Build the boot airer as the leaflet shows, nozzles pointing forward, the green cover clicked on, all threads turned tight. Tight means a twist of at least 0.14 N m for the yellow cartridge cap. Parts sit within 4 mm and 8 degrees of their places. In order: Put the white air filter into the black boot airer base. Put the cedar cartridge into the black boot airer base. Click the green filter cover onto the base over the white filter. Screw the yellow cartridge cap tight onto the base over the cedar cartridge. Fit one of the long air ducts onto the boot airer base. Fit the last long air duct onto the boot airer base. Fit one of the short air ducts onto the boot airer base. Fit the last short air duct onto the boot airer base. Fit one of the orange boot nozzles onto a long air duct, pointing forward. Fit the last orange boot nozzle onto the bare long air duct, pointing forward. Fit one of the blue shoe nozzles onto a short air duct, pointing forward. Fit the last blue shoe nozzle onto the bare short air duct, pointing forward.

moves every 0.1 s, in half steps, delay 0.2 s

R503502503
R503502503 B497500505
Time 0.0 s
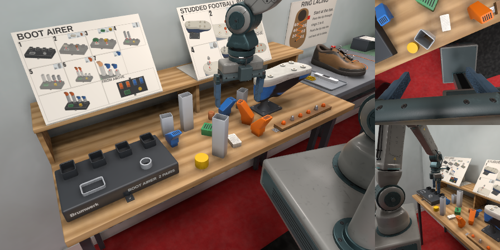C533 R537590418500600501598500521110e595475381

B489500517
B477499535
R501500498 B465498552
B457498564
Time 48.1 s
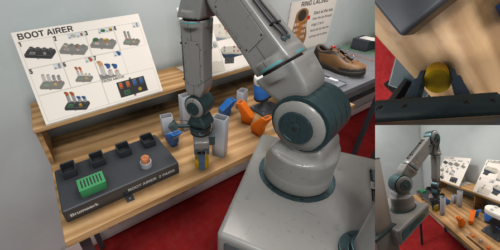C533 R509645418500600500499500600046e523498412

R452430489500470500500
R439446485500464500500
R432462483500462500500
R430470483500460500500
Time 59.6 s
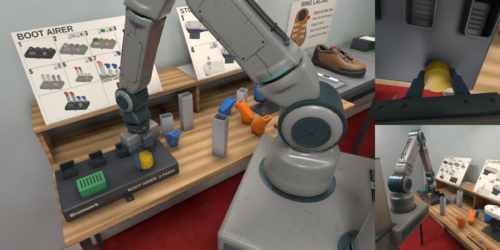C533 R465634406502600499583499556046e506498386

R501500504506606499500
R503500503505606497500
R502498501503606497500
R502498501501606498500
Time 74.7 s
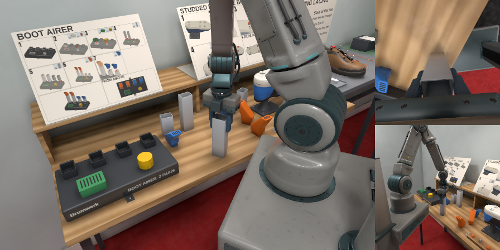C533 R527622431500600500585500448047e531485394

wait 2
R503480503
R500454502
R491424498499502502500
R478408493498504500500
R454408488498506500500
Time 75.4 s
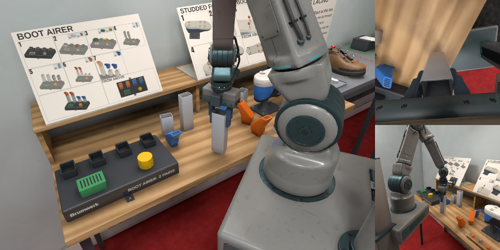C533 R526613431500600500585500448047e535480386

R432422483500508498500
R411444478500510498500
R398462476500512500500
R391478474498512500500e445514466
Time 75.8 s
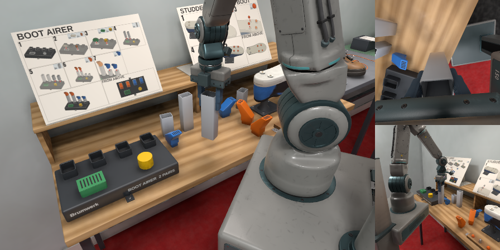C533 R516597428500600500583500444047e544476375

R389490472499512502500e426520466
R387498473500512502500
R389500472500514502500
R391500472498514500500
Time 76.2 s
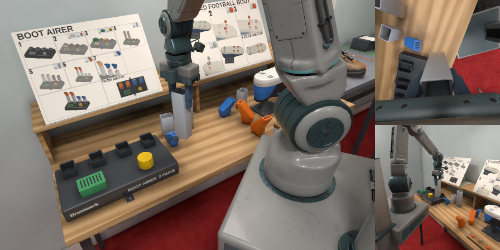C533 R493593423500600500578500437047e538477370

R389500472498512500500
R389500472500512502500
R389498472500512502500
R391498472500514502500
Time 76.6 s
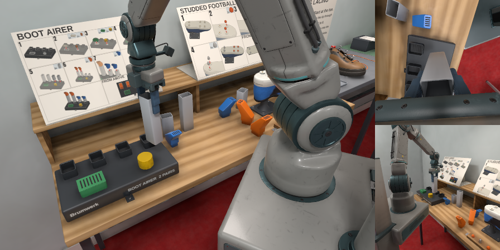C533 R467592416500600500571500429047e521484364

R389500474500514500500
R389500472500512500500
R389498472500512500500
R391498472500512502500
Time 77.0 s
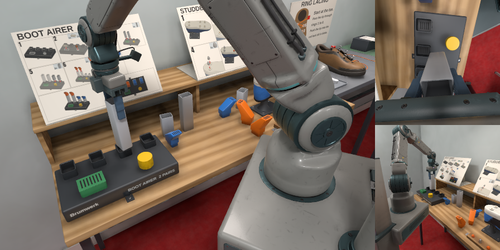C533 R444592411500600500564500423047e508493361

R391500474500514502500
R391504474500514502500
R393510473500512502500
R408518476500510502500
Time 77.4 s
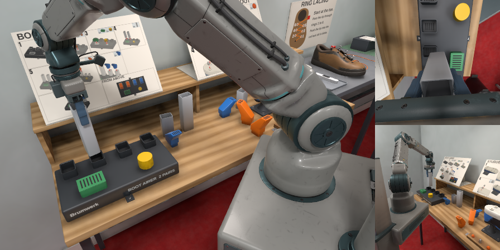C533 R420592405500600500556500417047e495505360

R428526482499508502500
R461534493499506502500
R487538499
R502526501
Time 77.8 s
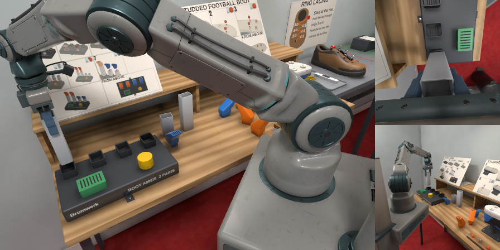C533 R404597401500600500551500414047e486518362

hold
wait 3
R505498503
R505496503
hold
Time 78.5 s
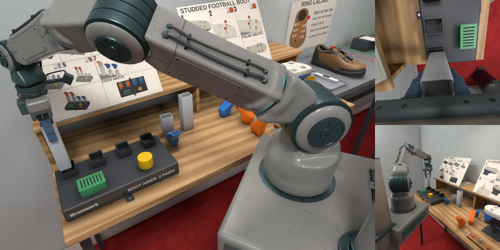C533 R404600401499600500551500414047e485519362

hold
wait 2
R507504503502500500500
R507508504
R507510504
